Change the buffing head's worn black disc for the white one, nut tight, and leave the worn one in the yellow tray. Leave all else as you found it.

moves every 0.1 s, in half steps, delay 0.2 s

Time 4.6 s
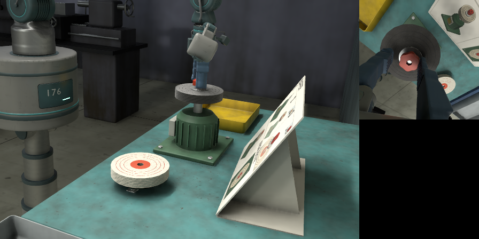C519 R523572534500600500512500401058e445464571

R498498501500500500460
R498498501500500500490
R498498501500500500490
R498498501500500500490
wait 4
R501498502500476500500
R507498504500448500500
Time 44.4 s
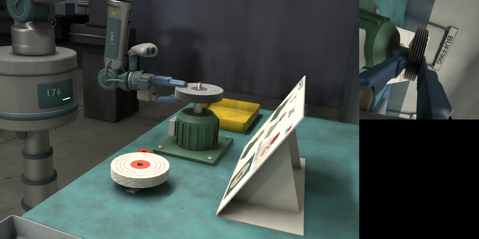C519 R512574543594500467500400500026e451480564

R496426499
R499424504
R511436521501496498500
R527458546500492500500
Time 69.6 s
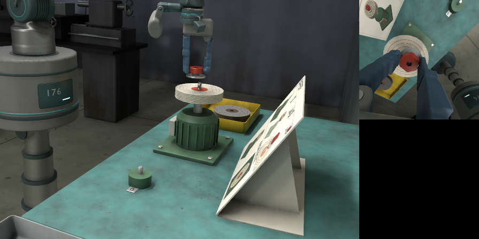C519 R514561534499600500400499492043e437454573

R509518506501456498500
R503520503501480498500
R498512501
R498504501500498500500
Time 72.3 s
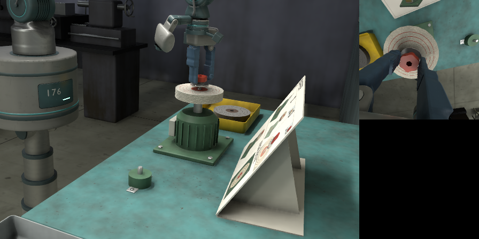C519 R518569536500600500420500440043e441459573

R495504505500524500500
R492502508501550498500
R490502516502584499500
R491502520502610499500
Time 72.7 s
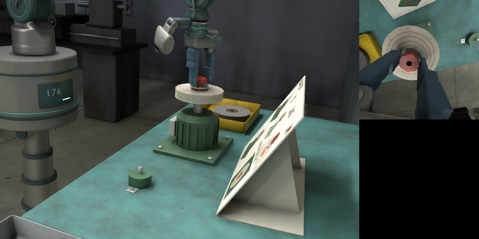C519 R518570537500600499417500445043e442459573

R496502524502622499500
R500502525503626497500
R507502522503626497500
R509502521503626495500
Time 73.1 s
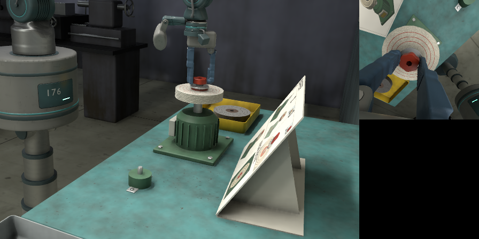C519 R517570540500600498401500510043e441458575

R514502516503626495500
R517502513503626495500
R521502507503626497500
R522502504503626497500
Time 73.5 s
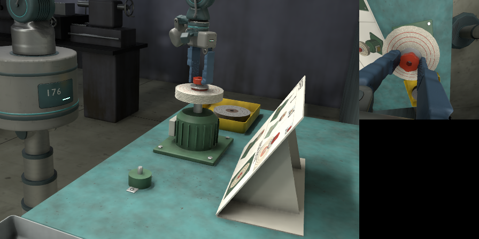C519 R519571544499600499444500583043e443458577

R521502497501626496500
R520502493501624496500
R518502488501624496500
R515502483501626496500
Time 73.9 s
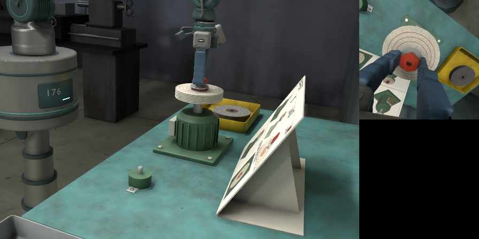C519 R523571545499600499528501596043e445461577

R511502480502626494500
R506502477502626494500
R500502475499626496500
R496502476499626496500
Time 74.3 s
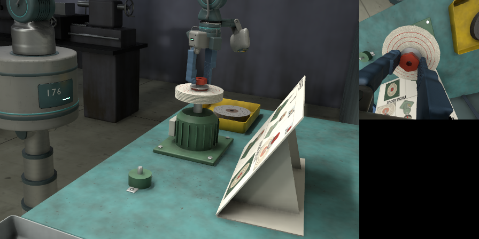C519 R527571542499600500591501541043e447465575

R490502477499626496500
R485502478501626498500
R480502480501626498500
R477502484501622498500
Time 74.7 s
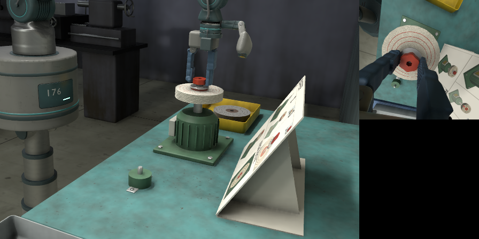C519 R527571538500600500590500457043e447466573

R480502491500602500500
R483502494498576499500
R488502497499542502500
hold
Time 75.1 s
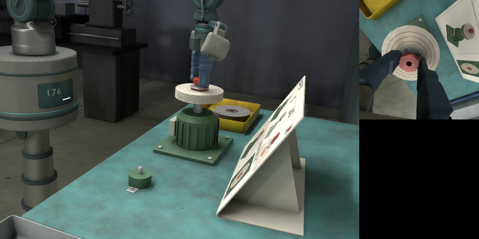C519 R524571535501600501530500405043e445465571

hold
R496502499498500499500
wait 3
R496502499498500499515
R496502499498500499512
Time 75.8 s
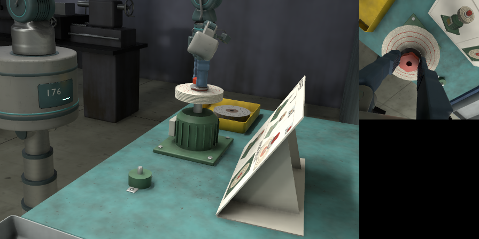C519 R523571534500600500512500401043e445464571

hold
hold
R500494500500486500500
R505494497500462500500
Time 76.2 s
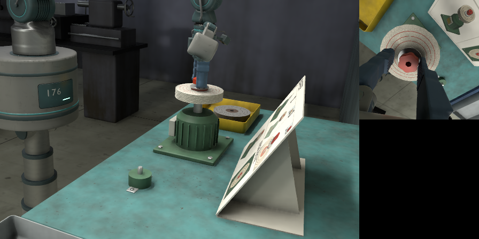C519 R523572534500600500512500401055e445464571

R511494499500432500500
R517494505498402499500
R519496513498382499500
R517498521498374501500
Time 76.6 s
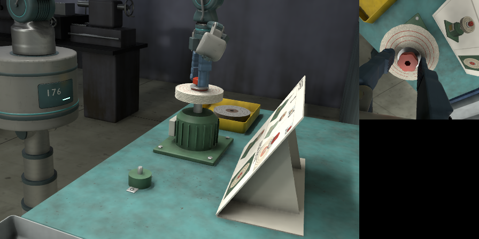C519 R524571534500600500535500406055e446465571

R512498526499372502500
R507496529500372500500
R499496529500374500500
R492496529498374499500
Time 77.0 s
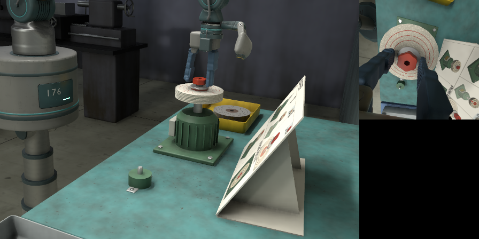C519 R528571537500600499594500465055e448467573

R487498526498374499500
R481498524500374500500
R477498519499374502500
R471496515499374502500
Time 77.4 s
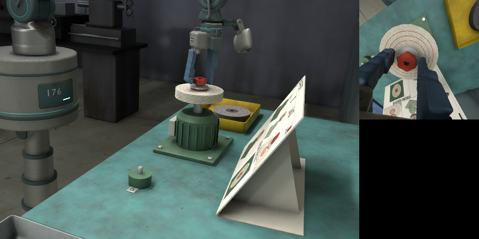C519 R528571543501600499586500550055e447464576

R469496508499374502500
R468496504499374502500
R468498496499374502500
R470498490499374502500
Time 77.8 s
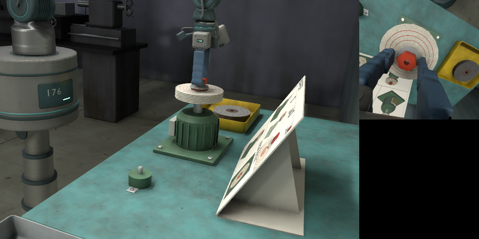C519 R523571546501600499516500599055e445460578

R471498484499374502500
R476498479498374501500
R481496477498374501500
R486496474498374501500
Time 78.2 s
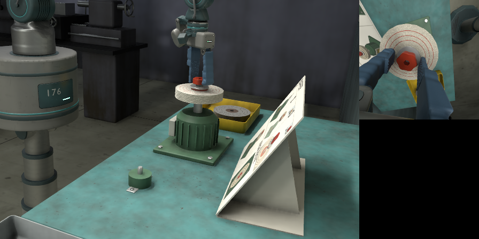C519 R518571545500600500434500575055e442457577

R493496471499374502500
R499498471498374501500
R506498477498390501500
R509498488498420499500
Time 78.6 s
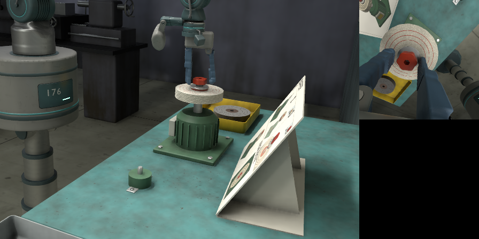C519 R515571540500600500400500497055e440457574

R507498496500454500460
R504496499500482500460
R500496500500496500460
R498496501498502499460
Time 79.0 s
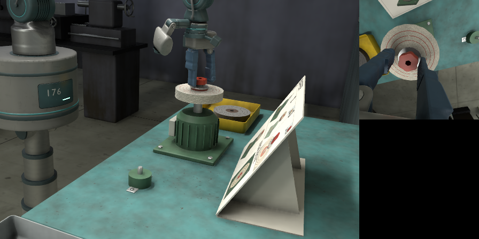C519 R517571536500600500419500441055e442459573

R496498501498502499490
R496498501500500500490
R495498503500512500490
R492498506500536500500
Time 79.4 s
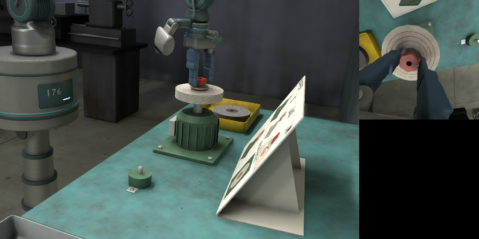C519 R518571536500600500420500440043e442459573

R491498512501568498500
R491498518502598499500
R494498523502616499500
R498498524503624497500
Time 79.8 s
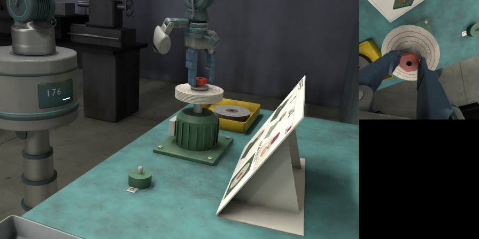C519 R517571537500600499408500461043e442459574

R504498524503624497500
R509498523503624497500
R514498518503624495500
R517498515503626495500
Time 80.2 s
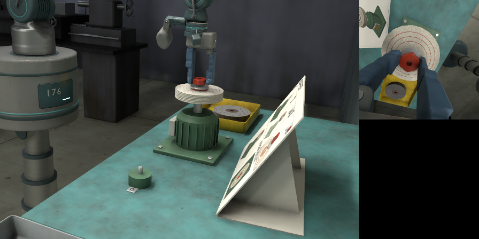C519 R517571542499600499409500542043e442458576

R520498509502626494500
R521498506501624496500
R521498499501624496500
R520498495501624496500
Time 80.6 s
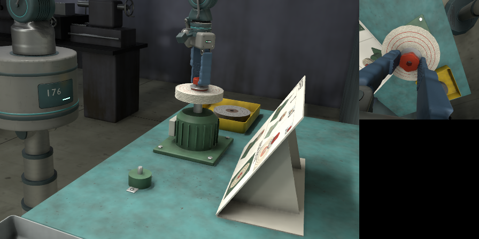C519 R520571545499600500474500597043e444460577

R519498490499624496500
R516498486499624496500
R513496483499624496500
R507496479499624496500
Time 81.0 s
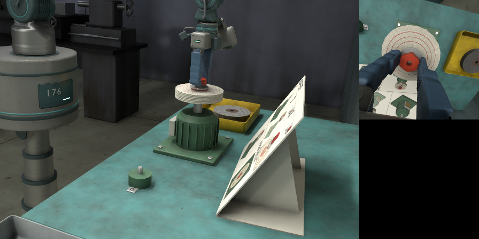C519 R525571544499600500557501582043e446463576

R502496476499626496500
R498496477499626496500
R491498477499624496500
R487498478499624496500
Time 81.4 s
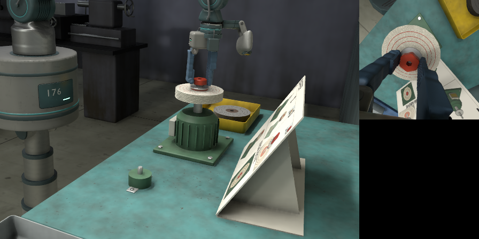C519 R527571540499600500600501509043e448466574

R482498481499624496500
R479498484499626498500
R478498488498612499500
R481498493500588500500
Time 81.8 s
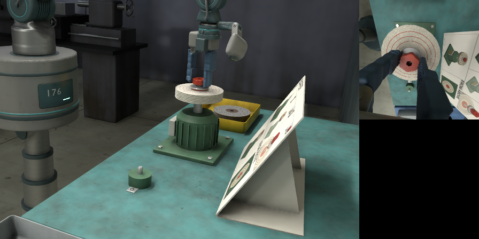C519 R526571536500600501571500429043e447466572

R486498496500556500500
R490498497498526499500
hold
hold
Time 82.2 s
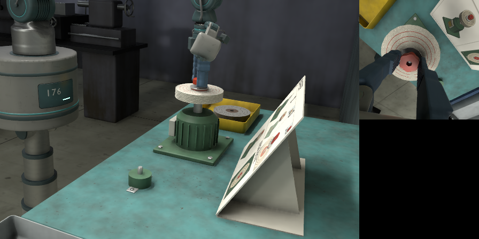C519 R523571534500600500515500401043e445464571

R496498499500500500514
R496498499500500500512
hold
hold
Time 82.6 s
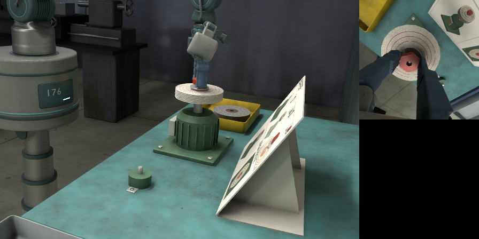C519 R523571534500600500511500401046e445464571

R498496501498494499500
R502496499498474499500
R509496498500448500500
R516498502499416502500
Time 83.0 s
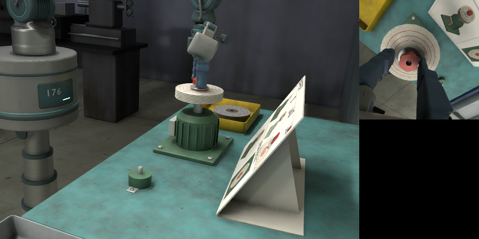C519 R523571534500600500514500401055e445464571

R521498507498390501500
R520498518498376499500
R514496524500374500500
R508496527500374500500
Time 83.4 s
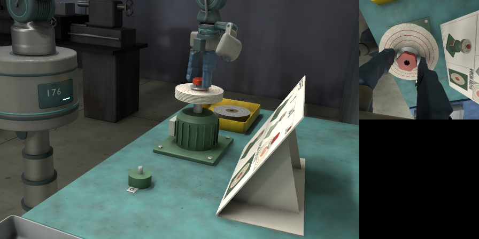C519 R527571535500600499569500428055e447467572

R503496528498374499500
R497498528498372499500
R491496529500374500500
R483498527499374502500
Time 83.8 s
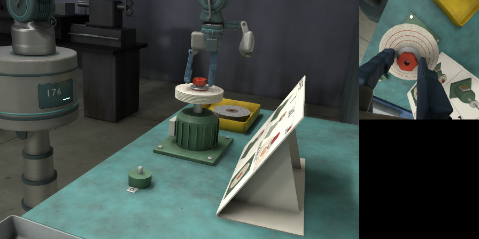C519 R529571540500600499600500508055e448467574

R478496521499374502500
R473496518499374502500
R470498513499374502500
R469498507500374500500
